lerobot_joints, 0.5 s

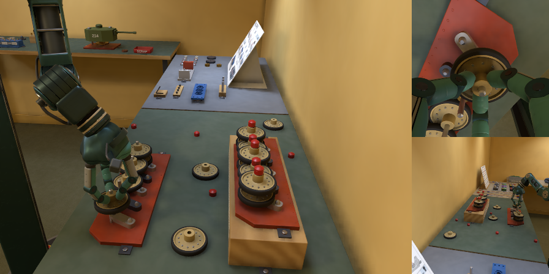R joints 97 15 98 35 -92 125, 89 -414 78, 0 0 -100, -83 56 0, 15, tips 0 -15 152, 15 8 152, -13 8 153. Torso joints 725. Base. Camera -33 -985 500, 47 76 -46, 86 -52 2
{"j1.pos": 97.5, "j2.pos": 15.0, "j3.pos": 98.1, "j4.pos": 35.0, "j5.pos": -91.8, "j6.pos": 124.6, "grip.pos": 10, "thumb_x.pos": 0.0, "thumb_y.pos": -15.2, "thumb_z.pos": 152.1, "index_x.pos": 14.7, "index_y.pos": 8.5, "index_z.pos": 152.1, "middle_x.pos": -13.5, "middle_y.pos": 7.8, "middle_z.pos": 152.6, "t1.pos": 725.1, "forward.pos": 0.0, "left.pos": 0.0, "turn_left.pos": 0.0}

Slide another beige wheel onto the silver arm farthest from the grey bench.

{"j1.pos": 97.4, "j2.pos": 14.0, "j3.pos": 92.8, "j4.pos": 35.0, "j5.pos": -86.6, "j6.pos": 121.0, "grip.pos": 12, "thumb_x.pos": 0.0, "thumb_y.pos": -16.3, "thumb_z.pos": 152.1, "index_x.pos": 15.9, "index_y.pos": 9.6, "index_z.pos": 152.3, "middle_x.pos": -14.6, "middle_y.pos": 7.8, "middle_z.pos": 152.6, "t1.pos": 725.1, "forward.pos": 0.0, "left.pos": 0.0, "turn_left.pos": 0.0}
